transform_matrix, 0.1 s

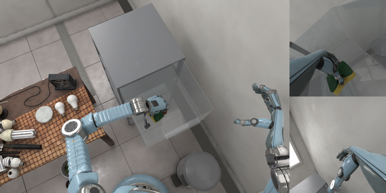R 547 -212 1188, 27 82 -50, 96 -23 14, 108, tips 16 23 126, 25 155 127, 7 155 127, -11 156 122, -28 156 103. L 554 85 725, -21 19 -96, -71 64 28, 42, tips 16 -56 128, 25 -116 128, 6 -114 128, -11 -110 123, -28 -112 106. Camera 229 39 1899, 31 11 -94, 32 -95 0
right matrix: -0.001 0.962 0.273 0.547 0.517 -0.233 0.824 -0.212 0.856 0.142 -0.497 1.188; gripper: 0.108; thumb: 0.016 0.023 0.126; index: 0.025 0.155 0.127; middle: 0.007 0.155 0.127; ring: -0.011 0.156 0.122; little: -0.028 0.156 0.103
left matrix: -0.668 -0.714 -0.209 0.554 -0.744 0.641 0.186 0.085 0.001 0.280 -0.960 0.725; gripper: 0.042; thumb: 0.016 -0.056 0.128; index: 0.025 -0.116 0.128; middle: 0.006 -0.114 0.128; ring: -0.011 -0.110 0.123; little: -0.028 -0.112 0.106

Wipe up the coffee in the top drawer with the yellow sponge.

left matrix: -0.667 -0.715 -0.208 0.552 -0.745 0.641 0.186 0.086 0.000 0.280 -0.960 0.702; gripper: 0.028; thumb: 0.016 -0.059 0.127; index: 0.024 -0.113 0.127; middle: 0.006 -0.113 0.127; ring: -0.011 -0.110 0.122
